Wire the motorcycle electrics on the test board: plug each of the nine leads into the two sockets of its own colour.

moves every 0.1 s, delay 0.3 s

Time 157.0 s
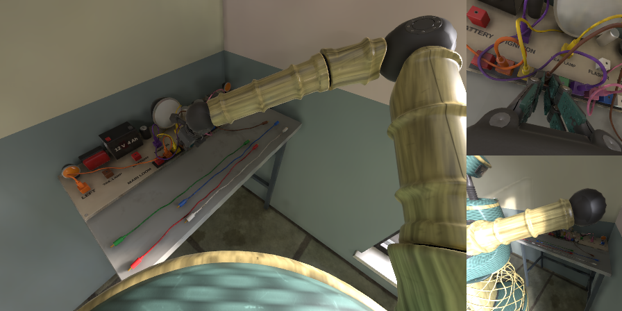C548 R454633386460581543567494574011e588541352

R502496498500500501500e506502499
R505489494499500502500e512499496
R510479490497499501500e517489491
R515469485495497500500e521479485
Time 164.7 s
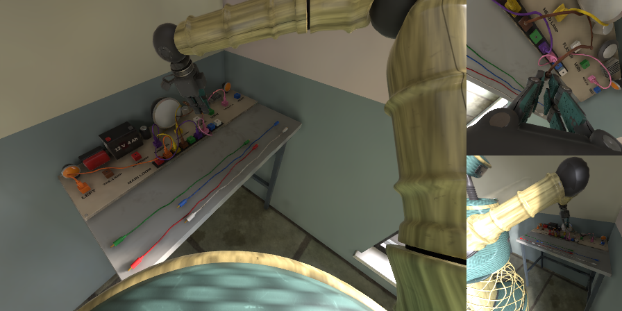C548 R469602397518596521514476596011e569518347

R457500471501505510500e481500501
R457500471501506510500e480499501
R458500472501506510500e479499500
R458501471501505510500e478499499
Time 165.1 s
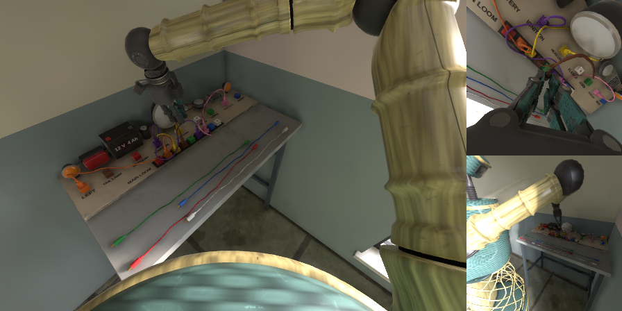C548 R450602385505597522525477594011e561518347

R458501471501505511500e477498498
R457500471501506511500e476497497
R457501471501506511500e474498496
R457502471501506511500e473498495
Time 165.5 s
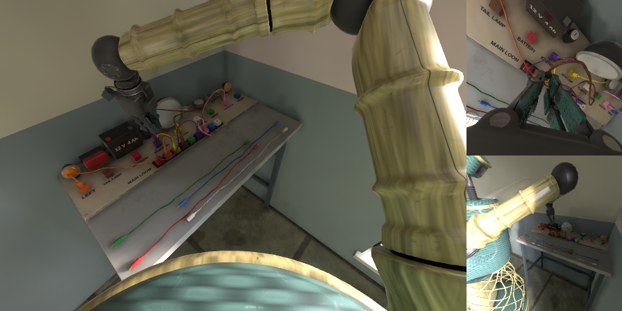C548 R431602372493597524536480591011e551517347

R458501471501506511500e472497494
R459502472502506511500e472497494
R466509478502507512500
R474518486502507512500
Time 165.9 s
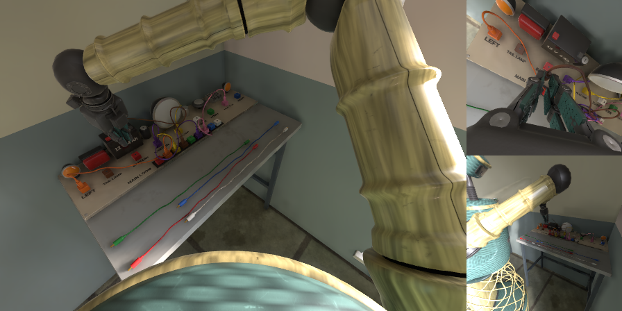C548 R412602359480594527548485587011e539516345

R485527496502507513500e489508502
R492532502502507513500e494512505
R497529504502506510500e496511505
R498522503501505507500
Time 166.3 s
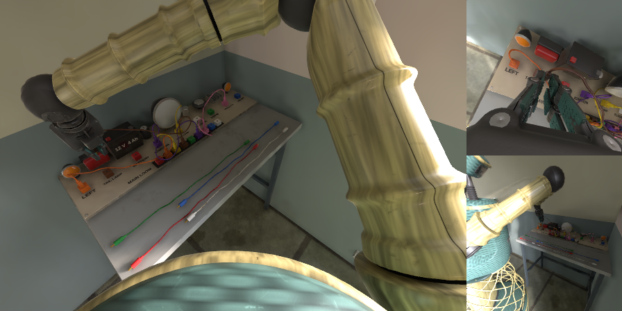C548 R398605350470590531557491582011e528515343

R499512501501503504500
hold
hold
hold
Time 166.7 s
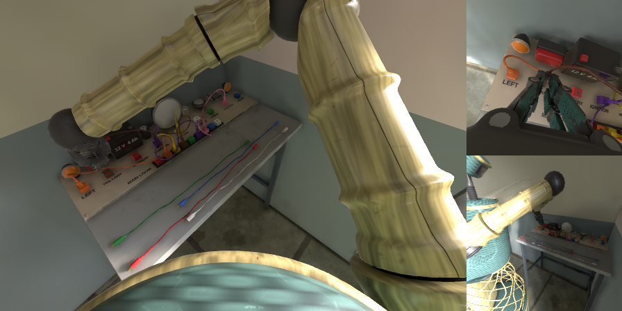C548 R394619350458583537566500575011e526520345

R500507501
R500514501501500500500
R500519500
R501520499501500500500e494510504
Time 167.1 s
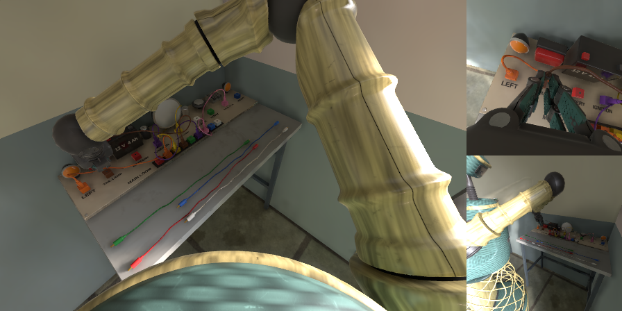C548 R394620350457582538567500574011e525520345

R501517499501500500500e496510504
R501512500e497508503
R500508500500500499500
R500506500
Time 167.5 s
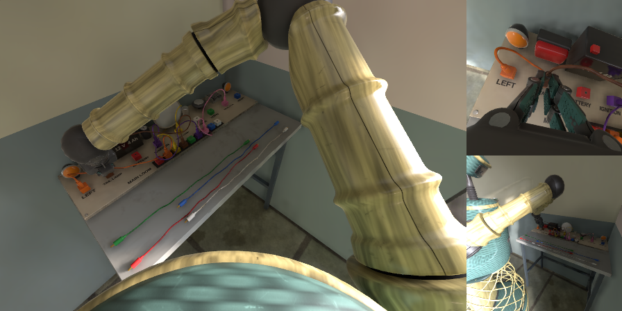C548 R394627351458581539567499574011e523523346

R500504500
hold
hold
R500504500499500499500
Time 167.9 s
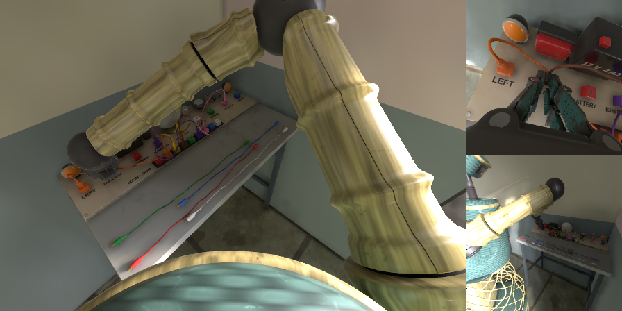C548 R394631351458582540567499574011e522526347

R500507500
R500509500499500499500
R500509500499500498500
R500509500
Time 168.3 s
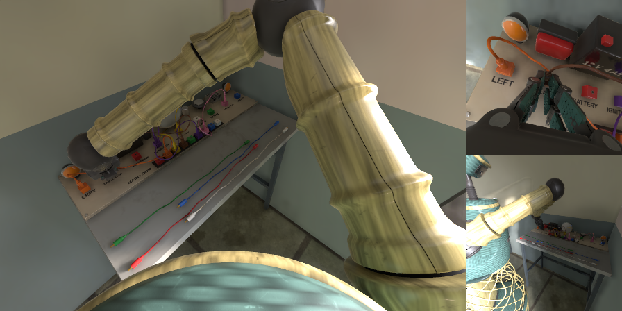C548 R394632351458582539567499574011e522526347

hold
hold
R500504500499500499500
R500500500500500500500
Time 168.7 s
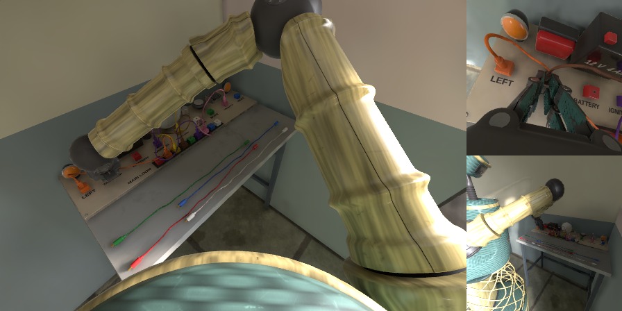C548 R394633351458582539567499574011e521527348

R500499500
hold
hold
R500499500501500500512
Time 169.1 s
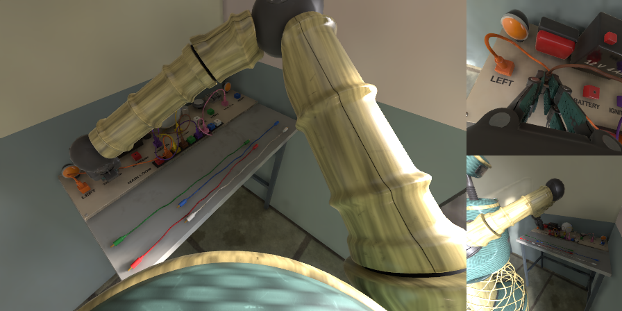C548 R394633350457581539567499574011e522526347

hold
hold
hold
R502496498
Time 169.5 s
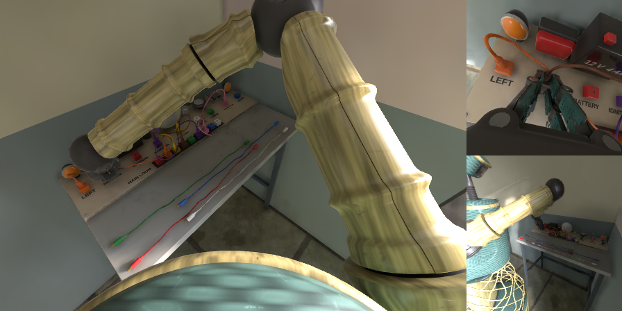C548 R394633351458581540567498574022e521526347

R506489494499500500500
R511478489498502500500e514488498
R515468485496504499500
R518463482493506498500
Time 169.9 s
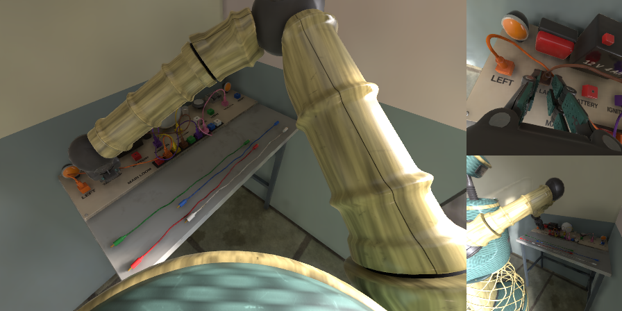C548 R395631350458581540567498574023e522525347

R518460479491509496500e518476490
R516466479489511495531e512483492
R512477481487512494500e505491496
R508489484487513494500e499500500
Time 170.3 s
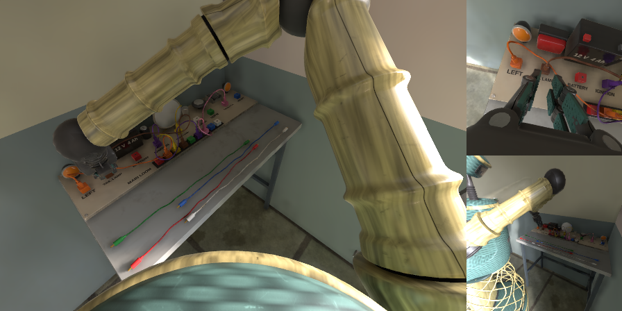C548 R401617343462585536572503569023e529517344

R504498485486513495500
R503503485486513496500
R503503486486513496500
R503503486486513496500e497514508
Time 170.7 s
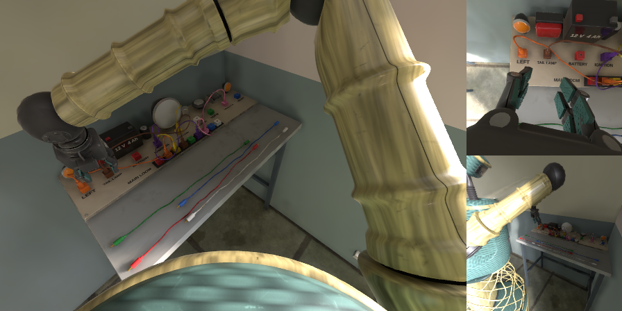C548 R406609335474593526584508554054e532512342

R503504486486512496500
R503505486485512497500
R503503487485513498500
R504503487486513498500e506517510
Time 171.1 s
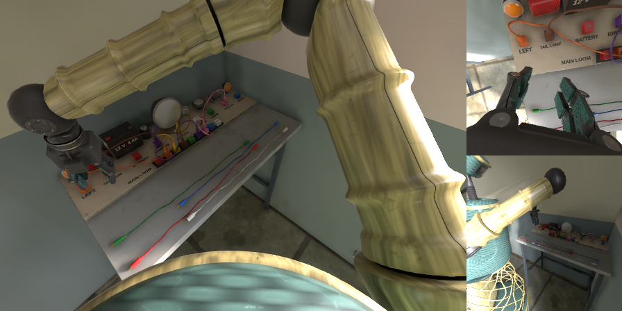C548 R408610328483598509593513534054e530517344

R504504487486512499500
R504504488485512499500
R504504488485512499500
R504505488486513500500e512521511
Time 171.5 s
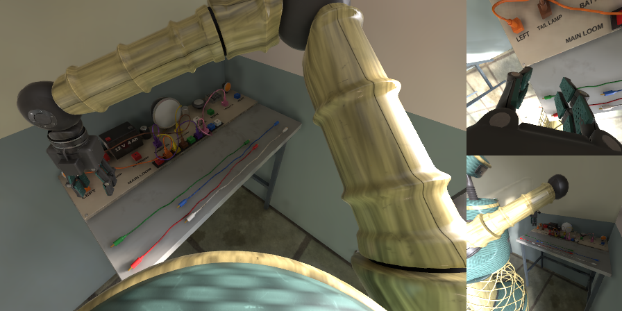C548 R409612322486599490598515512054e531524348

R504505488486513500500
R505504489485512501500
R505504489485512501500
R506505489485513502500
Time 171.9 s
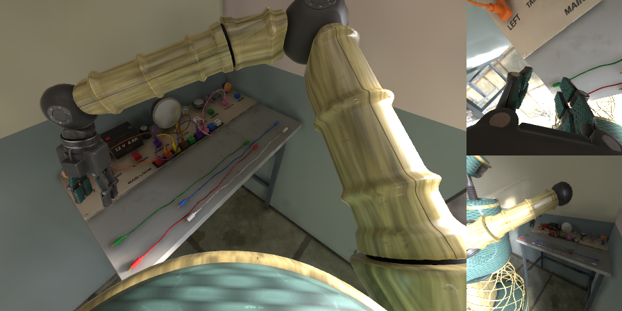C548 R411614317483594472598515489054e536531353

R506505490486513502500e522525510
R506505489486512502500e522528510
R505505489486512503500
R506507489486513503500
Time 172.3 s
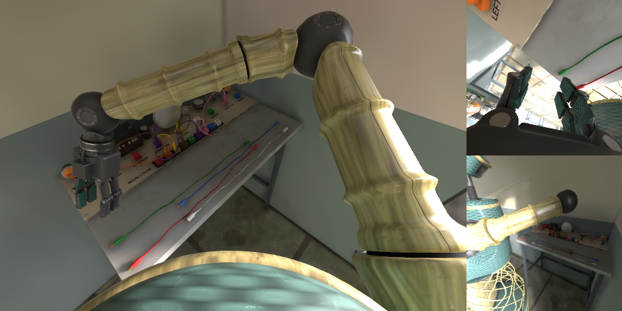C548 R413615313475587457595513470054e543540357

R507509489486513504500
R509514487486512504500
R510521484486512504500e525534505
R509524483488511504500e522533504
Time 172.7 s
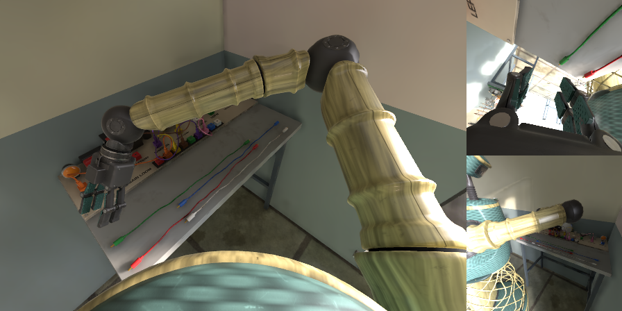C548 R416618308460574445585507448054e553551360

R508521486492509504500e517527502
R506514491495506502500
R503506496
hold
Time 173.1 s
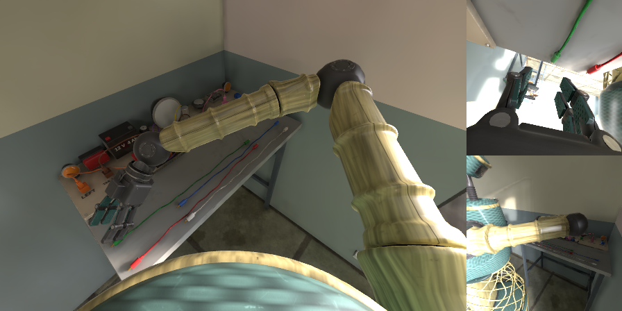C548 R419627301446560441575501433054e563564362

hold
hold
R499505501500500500470
R498510501
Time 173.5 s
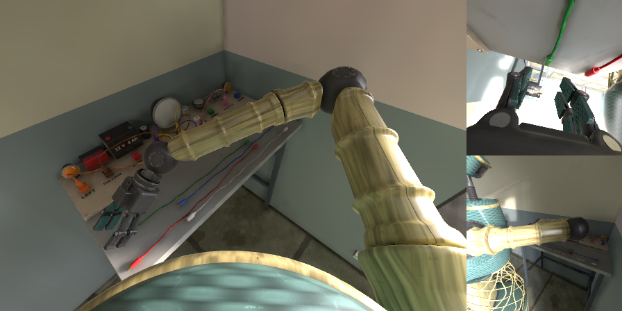C548 R421630299443557441572500431054e567568362

R497513501
R498513501
R499512501
R500509500
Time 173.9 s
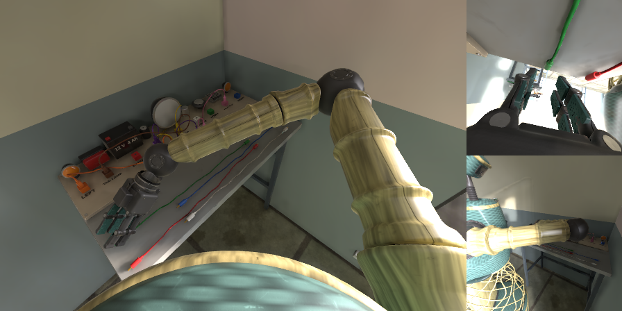C548 R420632300443557441572500431026e566569362

R500506500
R500503500
R500502500500500500476
hold
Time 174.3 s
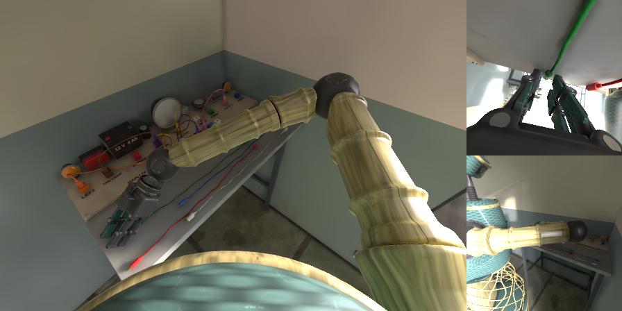C548 R420637300443557441572500431024e565572363

hold
hold
hold
hold
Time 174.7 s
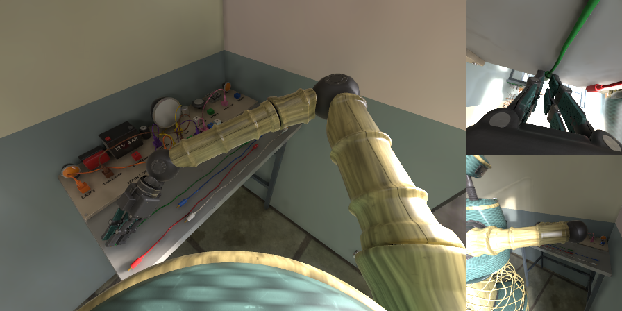C548 R420637300443557441572500431012e565573363

R500494500502498499500
R499486500504495498500
R498475503508492497500
R498469507511490496500
R497465511512488496500e483460495
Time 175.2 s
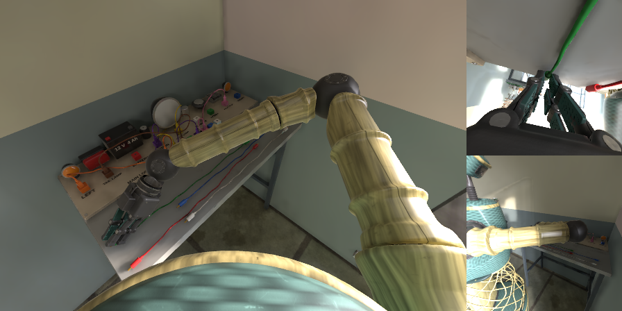C548 R420636300444558441573501432011e564571363

R497464514513487496500e483463494
R497464515514487496500e483462492
R497465515514487496500e484463490
R499466517514487497500e486464489
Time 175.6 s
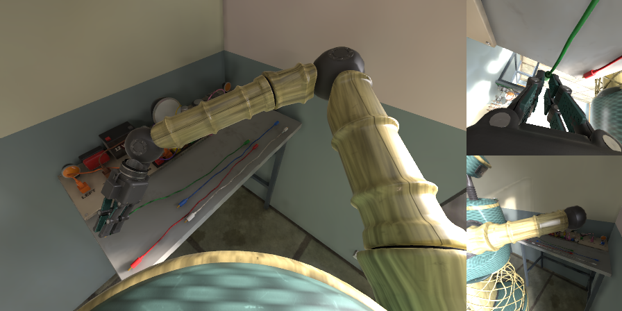C548 R419625303456569443582506443011e559556361

R503471520514487498500e491469490
R509480528514487498500e499476492
R515489535515487498500e504482493
R519495539515487499500e510486494
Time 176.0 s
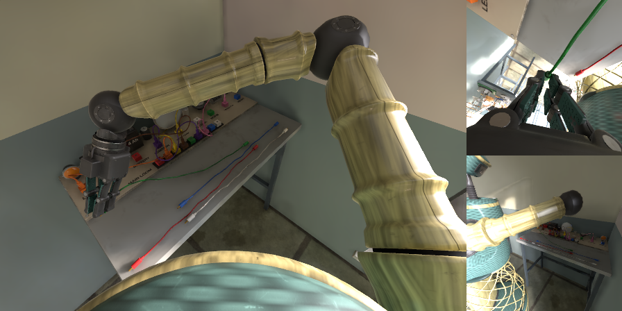C548 R418611309469581450591511460011e552540357

R521498541515488499500e513488495
R522499542515488499500e515489496
R522499543515487500500e516489495
R523500543515487500500e519491495
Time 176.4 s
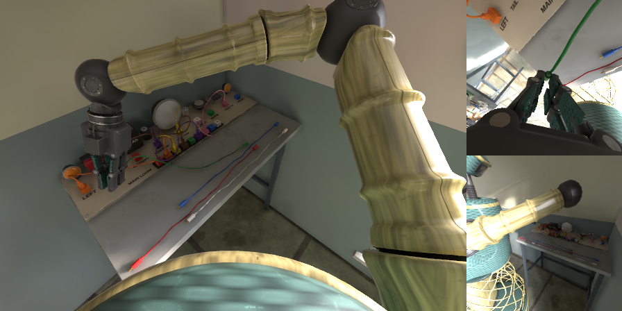C548 R423604322480591464597515482011e554532354

R524501542515487501500e521494496
R524500543515487501500e523495496
R524501542515488501500e524497496
R524501542515488502500e527499496
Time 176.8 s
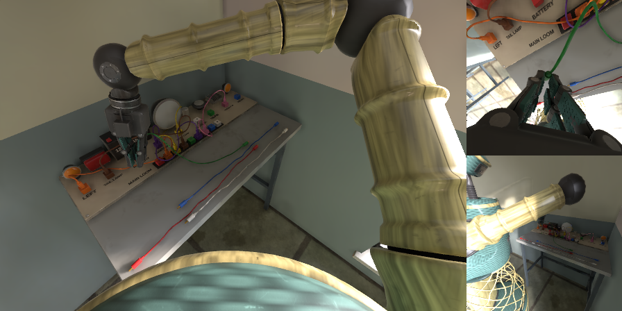C548 R433603340485597482599516504011e561528352

R524501542515487503500e529501496
R524502542514487503500e531503496
R524502541514487504500e532506496
R524502541514487504500e534509496
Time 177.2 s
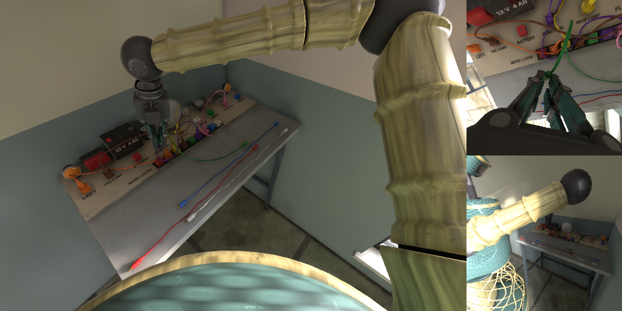C548 R445603361485599504595514529011e572527350

R524503539514487504500e534512496
R519509534514487505500e531515497
R513517526513488505500e527518499
R505528517513488505500e518524503
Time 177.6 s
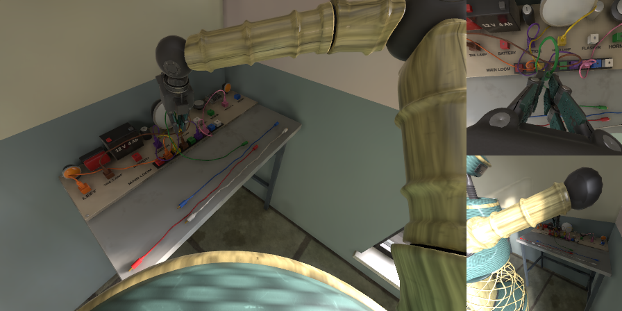C548 R456604380477595520586510550011e586530349

R498534509512489505500e513526505
R496531504509491505500
R496523502506493504500
R497512500503496502500
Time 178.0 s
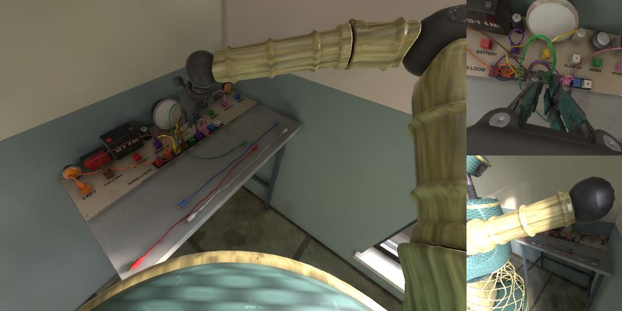C548 R462611392466588534575503567011e597538348

R499504499
hold
hold
R500507500501500500500
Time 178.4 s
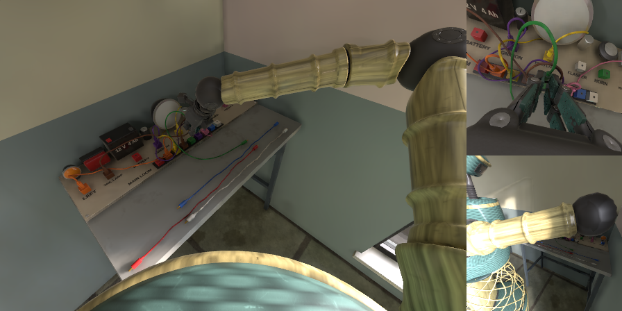C548 R460621393458582538567500574011e600545350

R500515499
R501520499501500500500e501511503
R501519499501500500500e499515504
R500516499e500511503
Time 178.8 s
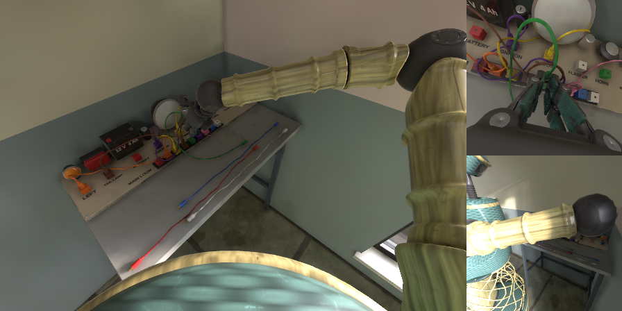C548 R461623393458582539567499574011e600546350

R500513500
R500509500
R500506500
R500504499
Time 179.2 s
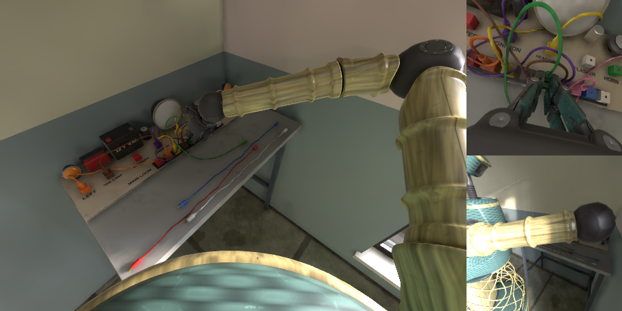C548 R461631393458581540567499574011e600551351

hold
hold
hold
R500501499499500499500
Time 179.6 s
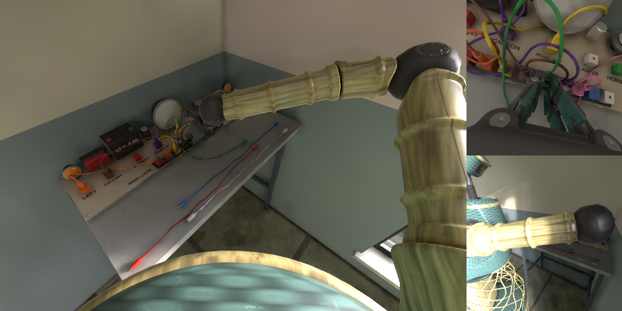C548 R461633393457581540567498574011e599552352

hold
hold
hold
R500505499
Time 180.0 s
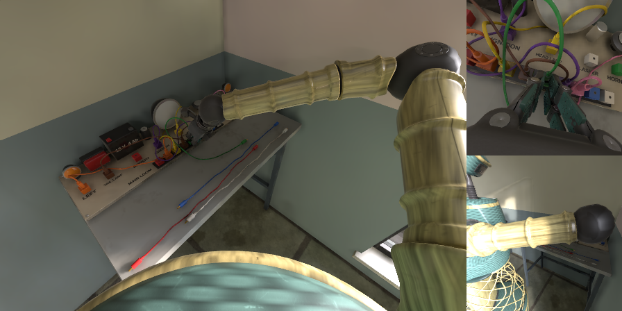C548 R461633393458581540567498574011e599552352

R500508499499500499500
R500510499498500498500
R500510499
hold
R500510500
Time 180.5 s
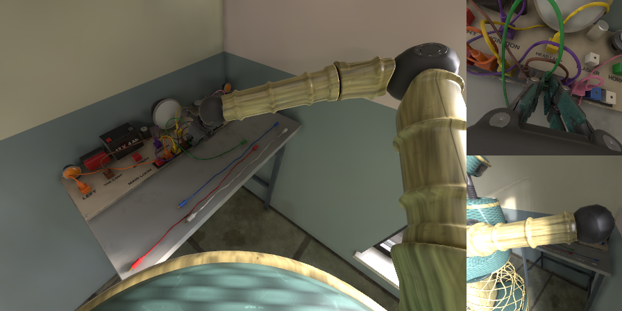C548 R461634393458581540567498574011e599552352

hold
hold
R500505499499500498500
R500500499500500499500
R500499499e502501500
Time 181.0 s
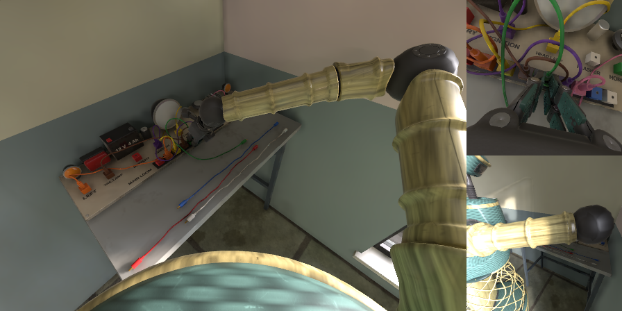C548 R461634394458581540567499574011e599553353

R500499500500500500500
hold
hold
R500499499500500500512
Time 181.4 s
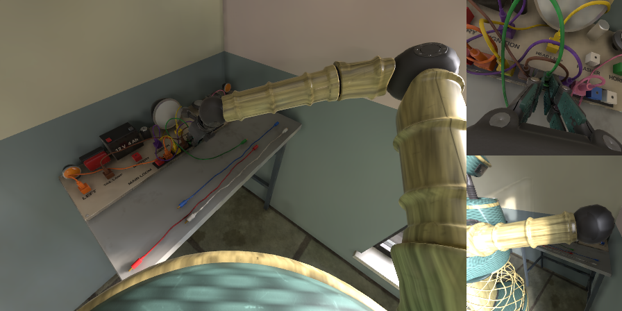C548 R461634393458581540567498574011e599553352

hold
hold
hold
R500499500
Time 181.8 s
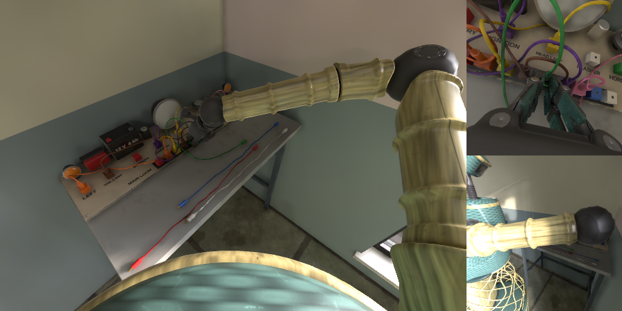C548 R461634393458581540567498574011e599553352

R504493497
R508485492499500500500
R514474487498498498500
R518465485497496496500e518474485
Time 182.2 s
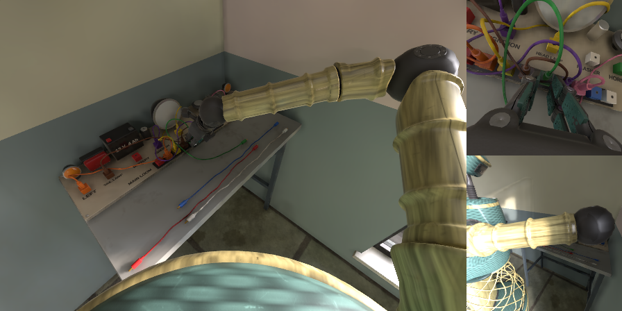C548 R461634393458581540567498574023e599553352

R521458483496493493500e518471483
R523456482496490490500e515468482
R523454482496489488500e511467482
R522455482496489487500e509471483
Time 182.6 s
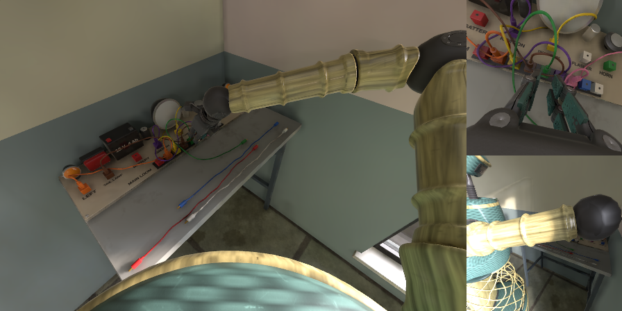C548 R467623388459583537565498576023e605545347

R521459485496489487500e504475486
R520468489496488486531e500480490
R517484497496488486500
R513499504496488485500
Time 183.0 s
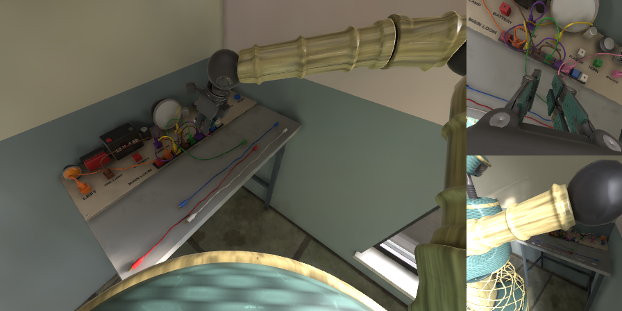C548 R477604380468591527552493585023e611532339

R511507509497488485500
R510510510498488485500e481497508
R510511510499488485500e480498508
R510511510499488484500e479497508
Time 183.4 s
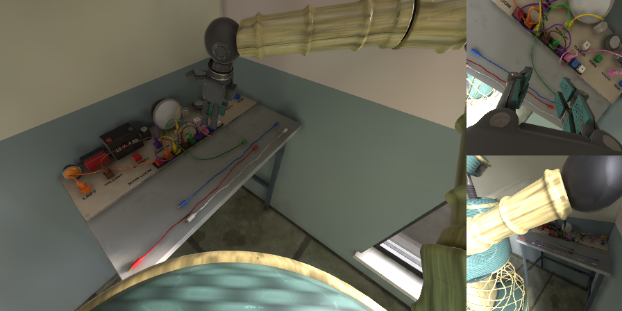C548 R484596378481596518536489593053e609525337

R510512510500488484500
R509511510500488485500
R510511509500488485500
R509512509501488485500e480497505
